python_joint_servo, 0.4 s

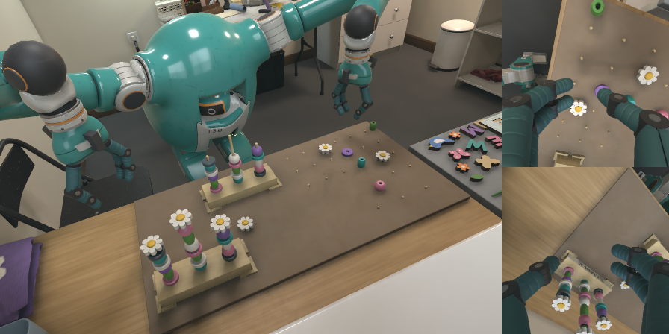R joints 7 111 50 109 116 -104 -85, 401 -382 215, -1 1 -100, -54 84 1, 60, tips 0 -39 145, 12 38 147, -12 38 146. L joints 135 93 -92 127 -73 84 64, 422 253 119, 0 -1 -100, 100 5 0, 27, tips 0 23 146, 12 -22 146, -12 -22 147. Torso joints 310. Base. Camera 909 -345 581, -67 35 -65, 55 83 -12
right.servo_j([0.119, 1.940, 0.865, 1.905, 2.022, -1.816, -1.489])
right.gripper.move(0.060)
right.move_thumb(0.000, -0.039, 0.145)
right.move_index(0.012, 0.038, 0.147)
right.move_middle(-0.012, 0.038, 0.146)
left.servo_j([2.358, 1.618, -1.599, 2.217, -1.274, 1.469, 1.119])
left.gripper.move(0.027)
left.move_thumb(0.000, 0.023, 0.146)
left.move_index(0.012, -0.022, 0.146)
left.move_middle(-0.012, -0.022, 0.147)
torso.move(0.310)
base.move(0.000, 0.000, 0.000)

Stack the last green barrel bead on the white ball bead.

right.servo_j([0.118, 1.941, 0.865, 1.904, 2.021, -1.816, -1.489])
right.move_middle(-0.012, 0.038, 0.147)
left.servo_j([2.222, 1.800, -1.627, 2.143, -1.362, 1.423, 0.843])
left.gripper.move(0.028)
left.move_index(0.012, -0.021, 0.147)
left.move_middle(-0.012, -0.021, 0.147)
